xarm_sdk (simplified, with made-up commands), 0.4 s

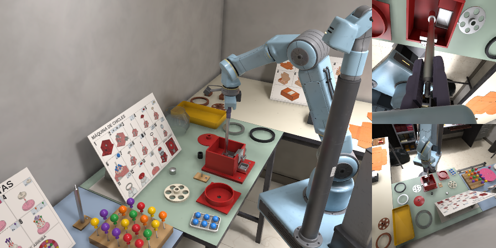R 437 217 262, 0 1 -100, 89 -45 0, 13. Base. Camera -616 843 918, 80 -33 -50, -38 -92 0
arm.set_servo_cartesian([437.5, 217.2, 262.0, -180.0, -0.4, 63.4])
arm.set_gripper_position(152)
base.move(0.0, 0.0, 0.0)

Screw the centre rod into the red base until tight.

arm.set_servo_cartesian([434.2, 214.4, 262.0, -180.0, -0.4, 15.0])
arm.set_gripper_position(0)
